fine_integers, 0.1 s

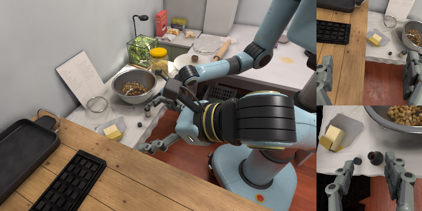R 549 -299 85, 69 -22 -69, -62 -68 -40, 52. L 613 21 349, 53 -64 -56, -69 -71 16, 104. Camera 667 271 670, -18 -68 -71, -95 31 -5
54867,-29900,8471,-25119,12091,-11915,5184,61282,2074,34893,22703,-8156,11079,10400

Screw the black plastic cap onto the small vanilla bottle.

55601,-29516,8824,-22001,16230,-9598,4887,61287,2050,34885,22702,-8158,11081,10400
